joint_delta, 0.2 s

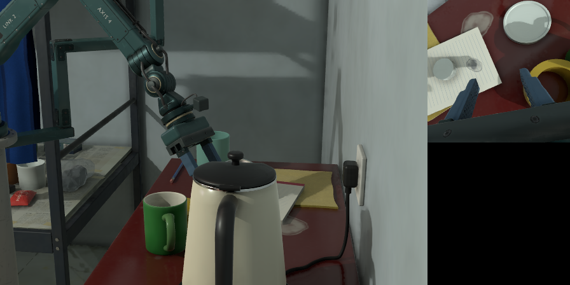R joints -36 44 101 9 1 -167, 511 314 887, 54 19 -82, 34 -94 0, 63. Camera 1457 -389 1292, -77 58 -27, 60 80 0

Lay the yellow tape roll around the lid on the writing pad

R533477544492492497500
